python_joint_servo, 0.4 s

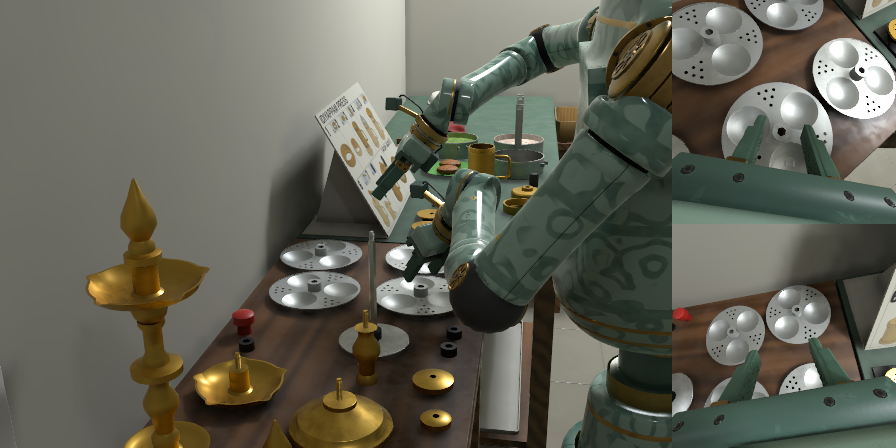R joints 67 70 -85 130 51 -72 -90, 460 -279 165, 64 6 -77, 8 -100 0, 60. L joints 39 4 -79 100 35 -86 -113, 364 -140 59, 44 -42 -79, -70 -71 0, 44. Torso joints 387. Base. Camera 186 1117 593, 24 -91 -33, -97 -24 -4
right.servo_j([1.166, 1.224, -1.491, 2.272, 0.883, -1.251, -1.570])
right.gripper.move(0.060)
left.servo_j([0.683, 0.065, -1.387, 1.748, 0.619, -1.507, -1.970])
left.gripper.move(0.044)
torso.move(0.387)
base.move(0.000, 0.000, 0.000)

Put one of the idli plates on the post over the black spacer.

left.servo_j([0.676, 0.060, -1.426, 1.652, 0.552, -1.382, -1.994])
